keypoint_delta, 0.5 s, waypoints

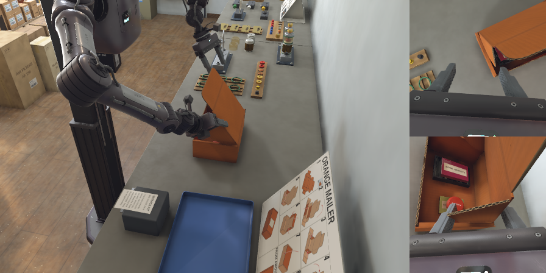R 48 712 954, 56 56 60, 78 -60 -18, 73. L 55 600 1230, 44 87 -22, -64 13 -76, 76. Base. Camera 851, 1 62 79, 100 -1 0

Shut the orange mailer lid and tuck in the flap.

R489515504524494493504486499 L517443479437525552495503452 B500500500
